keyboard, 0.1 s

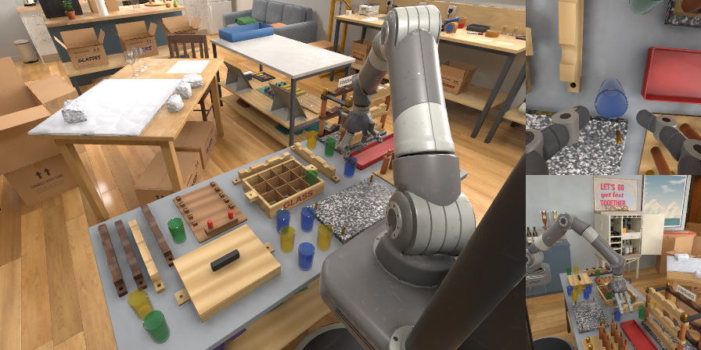R 350 658 988, 2 100 1, 81 -2 58, 56, tips 0 -41 176, 30 125 157, 0 39 178, -30 125 157. Base. Camera 784, -2 62 79, 100 3 0

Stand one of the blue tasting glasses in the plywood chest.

> a1 f10
